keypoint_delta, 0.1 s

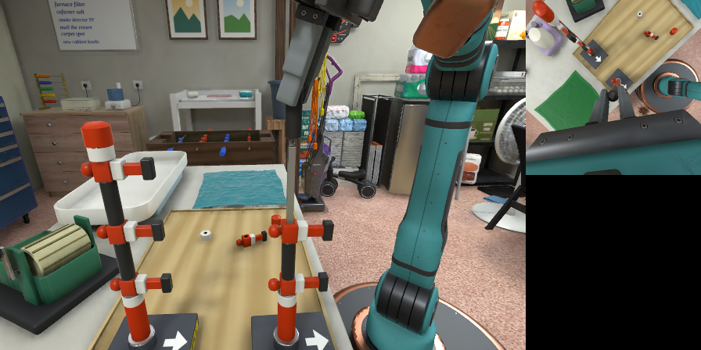R 33 19 297, -28 94 17, 50 0 86, 17. Camera 417, 0 35 94, 100 1 0

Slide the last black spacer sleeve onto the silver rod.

R500507500503500507496500494
